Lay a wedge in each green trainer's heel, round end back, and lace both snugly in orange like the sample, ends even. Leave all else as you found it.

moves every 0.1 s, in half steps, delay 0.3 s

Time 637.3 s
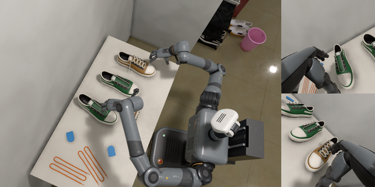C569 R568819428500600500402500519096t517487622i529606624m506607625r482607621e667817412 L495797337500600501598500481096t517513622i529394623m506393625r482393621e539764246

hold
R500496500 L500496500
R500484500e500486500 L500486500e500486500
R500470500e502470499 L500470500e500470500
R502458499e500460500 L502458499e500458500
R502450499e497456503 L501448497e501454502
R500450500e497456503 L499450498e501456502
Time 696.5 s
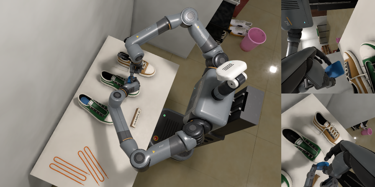C569 R520800389489581442535558574004t516531624i525560625m506543575r487540566e589729446 L520803383493552585400501491025t516484623i526431625m506455563r486457557e529764263

Rt501508498i499493497m500500499r500500499
Rt501513496i499491495m500500497r500500497
Ri499490495
Rt502513496i499489496m500500497r500500497 Lt503490499i499511497
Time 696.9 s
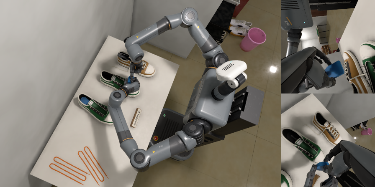C569 R520800390489581442535558574001t516532624i524556626m506543575r487540566e589729446 L520803383493552585400501491025t516484623i526431625m506455563r486457557e529764263

Rm500500497r500500497
Ri499488496m500500497
Rm500500497r500500497
Lt501495500i499506499
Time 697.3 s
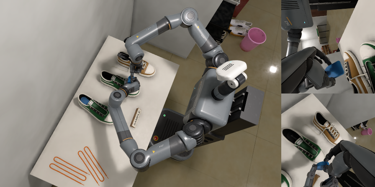C569 R520800389488581442535558574000t516534623i524556625m506544571r487540562e589729446 L520803383493552585400501491024t516484623i526431625m506455563r486457557e529764263

Rm500500497r500501497 Lt499500500i500501500
Lt500501500i500499500
Lt500501500i500499500
Rm500501498r500501498 Lt501502500i500498500
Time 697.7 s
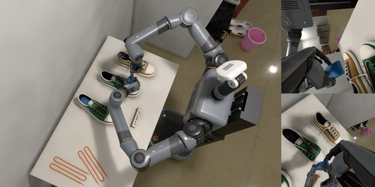C569 R520800389489581442535558574000t516534624i524556625m506544568r487540559e589729446 L520803383493552585400501491026t516485623i526430625m506455563r486457557e529764263

Lt500503500i500498500
Lt501508500i501488499m500501504r500501504
Lt501506500m500502507r500501505
Lt501503500i501492499m500502507r500501505
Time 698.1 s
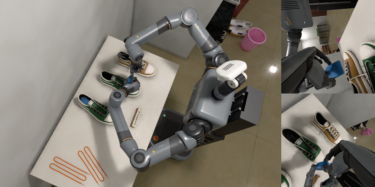C569 R520800389489581442535558574000t516534623i524556625m506544565r487542557e589729446 L520803383493552585400501491029t516487623i526428626m506455563r486457557e529764263

Lt500499500i500498500m500500506r500501505
L502494489t500498500m500499505r500501504
L503480469r500501504
L502474454501502502500
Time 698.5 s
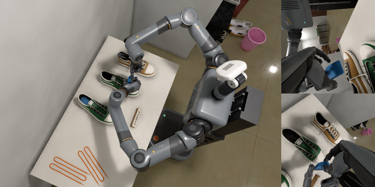C569 R520800389489581442535558574000t515535623i524556625m506545565r487542556e589729446 L520803383493552585400501491039t517492623i527417625m506457570r487458562e529764263

L499476453501508504500m500500501
R483506507503486501500 L492490462502518510500
R450518520510462503500 L480504476502530521500
R425526529515446501500t504511497m500500499r500501500e451512452 L471518486503540529500
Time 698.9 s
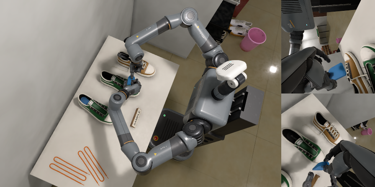C569 R520800389489581442535558574000t515535623i524556625m506545565r487542556e589729446 L520799376493552585400500492037t517490623i527417625m506456574r487459566e532761256

R419528529518440502500 L464526490503546531500e476498544
R420526527519438504500 L464526490504548533500
R425526527517438504500 L469524491505548535500
R425526529517440504500 L469524491503548535500
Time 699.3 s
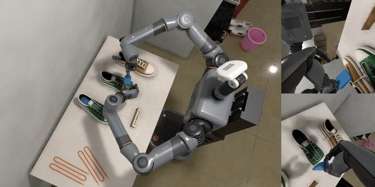C569 R508805395507586449506550586000t516534624i524556625m506545564r486543556e580732438 L515802370508550586404481520037t517490623i527417625m506456575r487459566e529761262

R425526529517440504500 L467524493503546535500
R423528528519438504500 L467526493503546535500
R422528526519438504500 L467526491503548535500
R441522519514454503500 L467524491503548535500
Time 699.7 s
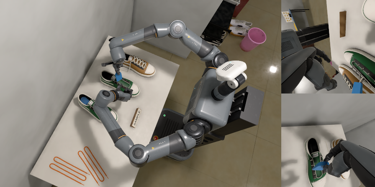C569 R494810401523591465470541586000t516534624i524556625m506545564r486543556e571739427 L509806368524551583422459548037t517490623i527417625m506456575r487459566e525760272

R473510508506478504500 L469522493505548535500
R495502504 L469522493505548535500
L470522494503548535500
L477518496502536527500
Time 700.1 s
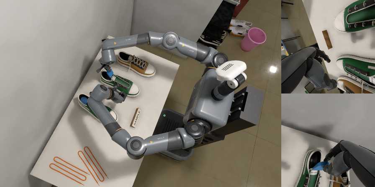C569 R480815406532594486439532573000t516534624i524556625m506545564r486543556e566746417 L502812366539556573457441568037t517490623i527417625m506456575r487459566e523759279

L489508498501516513500
L497502497
L501500497501500502500
L502500499
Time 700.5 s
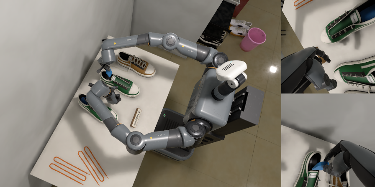C569 R480815407531594486438531572000t516534624i524556625m506545564r486543556e567746418 L497817365546564561492434575037t517490623i527417625m506456575r487459566e522757283

hold
hold
R497522499506500504500
R499544498510502509500
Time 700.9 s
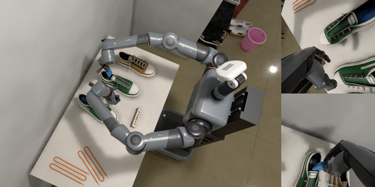C569 R480815407531594486438531572000t516534624i524556625m506545564r486543556e567746418 L496817364546564561493434574037t517490623i527417625m506456575r487459566e522757282

R503554497507502508500
R504552499
R506550498
R506542498
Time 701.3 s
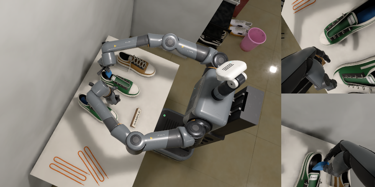C569 R480821406527596490438525574000t516534624i524556625m506545564r486543556e566748418 L496817365546564562493434574037t517490623i527417625m506456575r487459566e522757282

R506532498
R506526498
R506524498
R506522498
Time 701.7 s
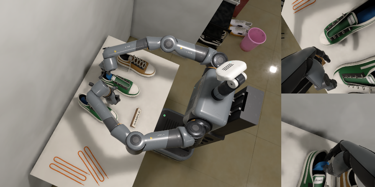C569 R481832406526596491438524574000t516534624i524556625m506545564r486543556e566752417 L496817365546564562493434574037t517490623i527417625m506456575r487459566e522757282

R504514499
hold
hold
hold
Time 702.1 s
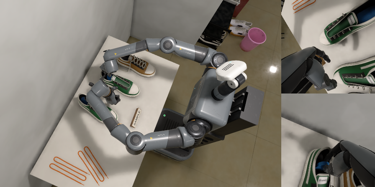C569 R482837406526596491438524574000t516534624i524556625m506545564r486543556e566754417 L496817365546564562493434574037t517490623i527417625m506456575r487459566e522757282

R500500500
R500504500
R502506499
R502506499
R500506500
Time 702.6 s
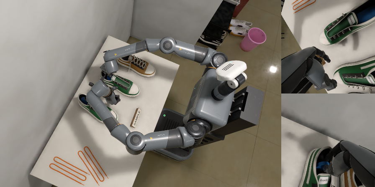C569 R482837406526596491438524574000t516534624i524556625m506545564r486543556e566755417 L496817365546564562493434574037t517490623i527417625m506456575r487459566e522757282

R500508500
R502498499
R502498499
hold
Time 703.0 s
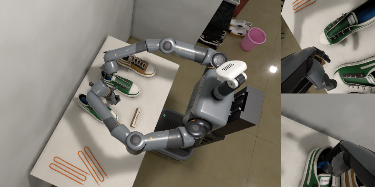C569 R482838406526596491438524574000t516534624i524556625m506545564r486543556e566756417 L497817365546564562493434574037t517490623i527417625m506456575r487459566e522757282

hold
hold
hold
Rt502508498i499491497
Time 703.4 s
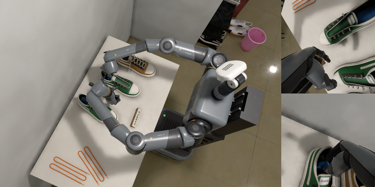C569 R482838406526596491438524574000t516534624i524556625m506545564r486543556e566755417 L497817365546564562493434574037t517490623i527417625m506456575r487459566e522757282

Rt501503499i500497499
Rt500499500i500501500
Rt500499500i500501500
Rt500498500i500502500
Rt500498500i500502500
Rt501494500i501507499m500500502r500499502
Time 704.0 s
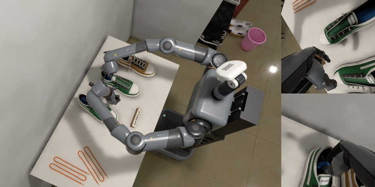C569 R482838406526596491438524574002t516533624i524558626m506545564r486543556e566755417 L496817365546564562493434574037t517490623i527417625m506456575r487459566e522757282

Rm500499506r500499505
Rt501497500m500500506r500497507
Rm500500506r500498507
R497500503m500500506r500499505
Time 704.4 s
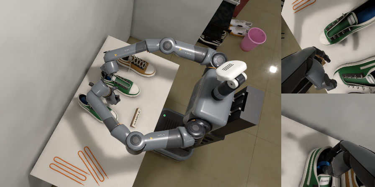C569 R482838405526596491438524574008t517528624i525562624m506544566r487542558e566755417 L497817365546564562493434574037t517490623i527417625m506456575r487459566e522757282

R497496503501500504500i500503501r500500503
R496494501503500507500
R494488502504500511500i500503501r500500501
R494484502507500517500m500500501
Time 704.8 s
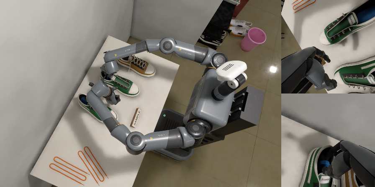C569 R482838405526596491437524574009t517528624i525563624m506544573r487540565e566755418 L497817364546564562493434574037t517490623i527417625m506456575r487459566e522757282

R495478504507500517500i500499500
R496472501505500513500
R497464499504500509500
R501454491
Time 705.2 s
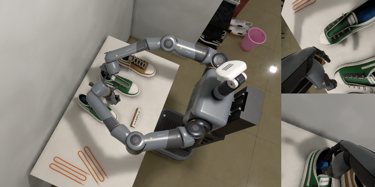C569 R480835406516599495435514575011t517528624i525567625m506544575r487540566e567749420 L496817365546564562493434574037t517490623i527417625m506456575r487459566e522757282

R506444483
R509438473
R509434469
R512438470
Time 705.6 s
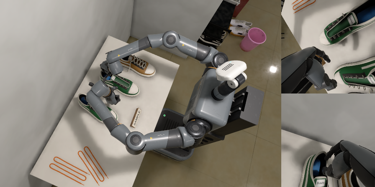C569 R480827405510599497435509575010t517528624i525565625m506544575r487540566e568742421 L496817365546564562493434574037t517490623i527417625m506456575r487459566e522757282

R508462482
R502488495
hold
hold
